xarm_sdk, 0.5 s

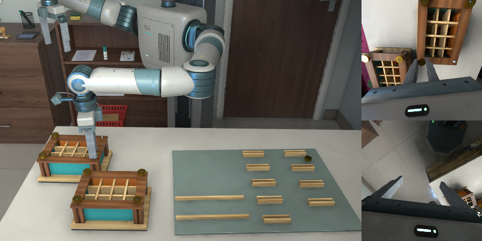R 453 -271 310, 0 0 -100, 0 100 0, 128. L 680 214 119, 0 0 -100, -66 -75 0, 25. Base. Camera 1204 1005 801, -66 -53 -52, -63 77 1
right.set_servo_cartesian([452.7, -271.2, 309.9, 180.0, -0.1, 180.0])
right.set_gripper_position(850)
left.set_servo_cartesian([680.2, 214.2, 119.0, 179.8, 0.2, -41.0])
left.set_gripper_position(164)
base.move(0.0, 0.0, 0.0)

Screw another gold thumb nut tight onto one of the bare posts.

right.set_servo_cartesian([452.8, -271.1, 309.9, 180.1, -0.1, 180.0])
left.set_servo_cartesian([679.9, 215.3, 115.6, 179.9, 0.1, -41.0])
left.set_gripper_position(99)
